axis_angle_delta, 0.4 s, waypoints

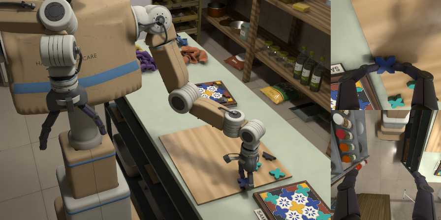R 401 -83 1239, 0 0 -100, 0 100 0, 126, tips 0 -74 146, 0 74 147. L 366 487 818, 0 0 -100, -96 27 0, 27, tips 0 22 130, 0 -22 131. Base. Camera 1169 -163 1843, -75 32 -58, 39 92 0

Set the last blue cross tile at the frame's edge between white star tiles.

right position: 0.0 0.0 0.0
left position: 0.0 0.0 0.2; gripper: 1.2; thumb: 0.0 -0.6 -0.3; index: 0.0 1.2 -0.5
base: 0.1 0.0 0.0
